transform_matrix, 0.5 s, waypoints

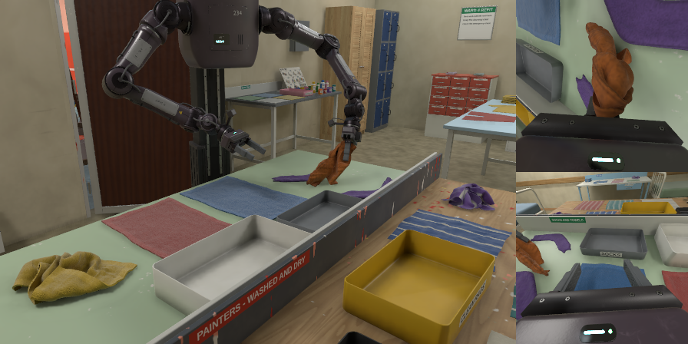R 386 -22 187, 75 51 -42, 56 -83 0, 80. L 391 394 109, 29 -39 -88, -50 72 -48, 8. Base. Camera 1564 -671 562, -83 46 -31, 49 87 0
right matrix: 0.346 0.560 0.753 0.386 0.238 -0.829 0.506 -0.022 0.907 0.004 -0.420 0.187; gripper: 0.080
left matrix: -0.817 -0.497 0.292 0.391 -0.576 0.721 -0.386 0.394 -0.019 -0.483 -0.875 0.109; gripper: 0.008
base: 0.000 0.000 0.000

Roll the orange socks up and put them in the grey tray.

right matrix: 0.346 0.560 0.753 0.386 0.237 -0.829 0.507 -0.022 0.908 0.003 -0.420 0.186
left matrix: -0.812 -0.519 0.267 0.361 -0.584 0.724 -0.367 0.463 -0.003 -0.454 -0.891 0.064; gripper: 0.005
